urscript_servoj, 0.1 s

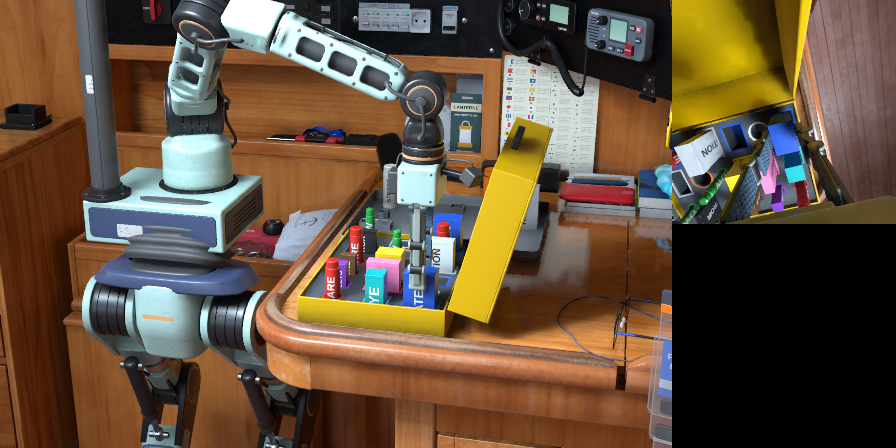R joints -24 -51 -120 90 -47 67 4, -222 -478 100, 0 0 -100, -100 -1 0, 40. Torso joints 284. Base. Camera -1704 -760 720, 91 26 -34, 27 -96 -1
servoj([-0.4227, -0.8869, -2.0910, 1.5733, -0.8183, 1.1770, 0.0682])
rq_move(181)
set_torso([0.284])
set_base([0.000, 0.000, 0.0000])

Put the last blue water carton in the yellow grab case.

servoj([-0.4150, -0.8696, -2.0763, 1.5691, -0.8040, 1.1956, 0.0614])
rq_move(161)
